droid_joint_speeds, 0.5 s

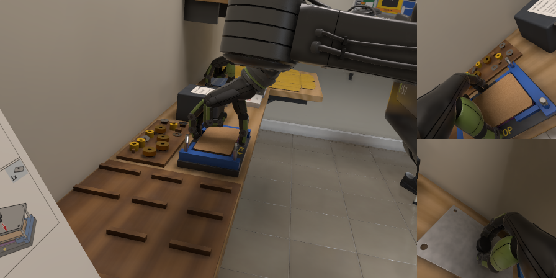R joints 106 80 -121 84 87 -31 10, 526 -534 30, 13 -1 -99, 99 -5 13, 27, tips 14 26 124, 24 68 125, 6 67 125, -10 40 60, -21 40 55. L joints 94 8 -101 108 55 -87 102, 436 -57 40, 0 2 -100, -100 2 0, 84, tips 15 3 124, 24 -96 125, 6 -96 125, -10 -40 66, -21 -39 60. Torso joints 334. Base. Camera 330 717 327, 15 -92 -35, -98 -20 10

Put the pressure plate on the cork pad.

[0.00, 0.00, 0.00, 0.00, 0.00, -0.01, 0.01, 0.88, 0.000, 0.000, 0.000, 0.000, 0.000, 0.000, 0.000, 0.000, 0.000, -0.002, 0.003, -0.005, -0.002, 0.006, -0.007, 0.00, 0.00, 0.00, 0.00, 0.00, 0.00, 0.00, 0.13, 0.000, 0.000, 0.000, 0.000, 0.000, 0.000, 0.000, 0.000, 0.000, 0.000, 0.000, 0.000, 0.000, 0.000, 0.000, 0.000, 0.000, 0.000, 0.000]
